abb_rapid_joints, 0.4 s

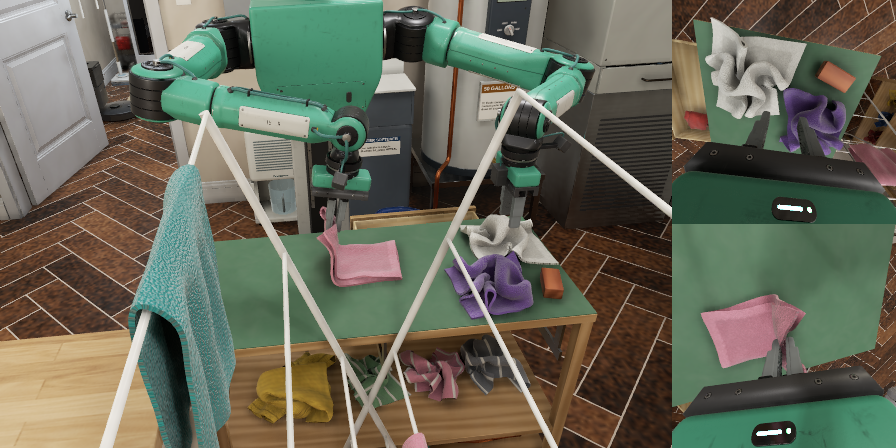R joints 92 14 -100 92 90 -90 79, 567 -13 953, 0 -18 -98, -2 -98 18, 7. L joints 72 55 -70 98 -100 96 130, 600 343 960, 0 0 -100, 100 -2 0, 41. Torso joints 648. Base. Camera 1498 -81 1531, -85 7 -53, 10 99 -4
T_ROB_R: MoveAbsJ [92.5,14.1,-100.2,91.9,89.5,-90.2,78.7], vmax, fine, tool0;
T_ROB_R: g_MoveTo 7.3;
T_ROB_L: MoveAbsJ [71.6,55.2,-70.4,98.1,-99.7,95.7,129.7], vmax, fine, tool0;
T_ROB_L: g_MoveTo 40.9;
Set_torso [648.1];
Set_base [0.0,0.0,0.0];

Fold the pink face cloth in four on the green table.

T_ROB_R: MoveAbsJ [92.3,5.7,-102.4,84.8,89.2,-94.6,79.9], vmax, fine, tool0;
T_ROB_R: g_MoveTo 4.3;
T_ROB_L: MoveAbsJ [71.4,55.1,-70.5,98.1,-99.9,95.4,129.7], vmax, fine, tool0;
Set_torso [651.2];
